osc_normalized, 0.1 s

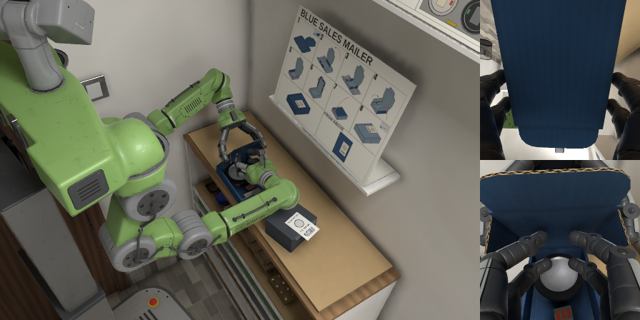R 530 -41 1008, 26 92 -30, 96 -28 0, 23, tips 19 -21 147, 18 18 146, -18 18 146, -18 -18 146. L 532 -30 1026, -23 -77 -60, 96 -28 0, 117, tips 19 66 147, 18 -67 147, -18 -67 146, -18 67 147. Base. Camera -164 -756 2050, 47 50 -73, 73 -69 0

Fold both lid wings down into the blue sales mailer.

[0.000, 0.000, 0.000, 0.000, 0.000, 0.000, 0.61, -0.001, 0.009, -0.003, 0.000, 0.000, 0.000, 0.000, 0.000, 0.000, 0.000, 0.000, 0.000, 0.000, 0.000, 0.000, 0.000, 0.000, 0.000, -0.10, 0.000, -0.038, -0.004, 0.000, 0.059, -0.003, 0.000, 0.060, -0.004, 0.000, -0.057, -0.004, 0.000, 0.000, 0.000]
